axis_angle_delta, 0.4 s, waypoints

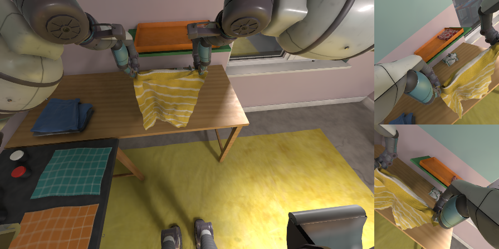R 547 -98 463, 8 2 -100, 98 18 9, 0, tips 21 53 151, 28 70 154, 6 67 153. L 551 138 465, 8 -2 -100, -98 18 -9, 0, tips 23 -55 150, 29 -75 154, 6 -71 153. Base. Head -6 55. Camera 116 -8 748, 58 -6 -81, -10 -100 0

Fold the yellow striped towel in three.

right position: -0.1 0.1 0.0; rotation: -0.73 -0.60 -0.32 0.1; thumb: 0.4 2.2 -1.0; index: 0.1 -1.8 -0.7; middle: 0.0 -0.7 -0.3
left position: -0.1 0.1 0.0; rotation: -0.65 -0.75 0.13 0.1; thumb: 0.2 -1.8 -0.8; index: -0.1 1.9 -0.8; middle: 0.0 0.6 -0.3
base: -0.1 0.0 0.0
head: 0.1 0.0
